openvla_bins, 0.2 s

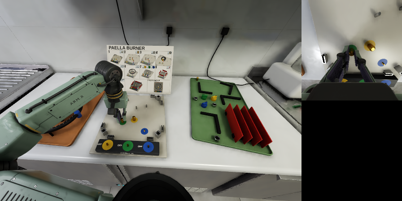R -143 84 550, 0 73 68, 100 1 -1, 13. Base. Head 3 43. Camera 488, 0 -73 -68

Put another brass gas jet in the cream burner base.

128 128 128 128 187 183 1 128 128 128 128 128
